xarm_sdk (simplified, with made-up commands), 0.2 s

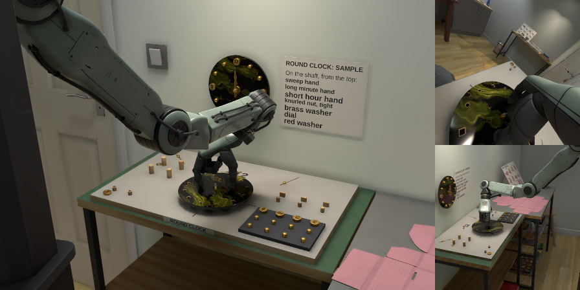R 594 -173 911, 0 0 -100, 2 100 0, 46, tips 20 12 148, 19 100 150, 8 53 89, -14 49 80. Base. Camera -572 -467 1517, 90 22 -38, 23 -97 -2
arm.set_servo_cartesian([593.7, -172.7, 911.4, -180.0, 0.0, 179.1])
arm.set_gripper_position(338)
arm.move_thumb(19.7, 11.7, 148.5)
arm.move_index(19.4, 100.5, 149.8)
arm.move_middle(8.4, 52.7, 89.0)
arm.move_ring(-13.8, 48.6, 80.0)
base.move(0.0, 0.0, 0.0)

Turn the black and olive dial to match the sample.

arm.set_servo_cartesian([593.7, -172.7, 907.3, -180.0, 0.0, 173.2])
arm.set_gripper_position(339)
arm.move_thumb(19.5, 12.3, 148.5)
arm.move_index(19.4, 100.8, 149.7)
arm.move_middle(8.3, 52.3, 88.3)
arm.move_ring(-13.8, 48.6, 79.2)
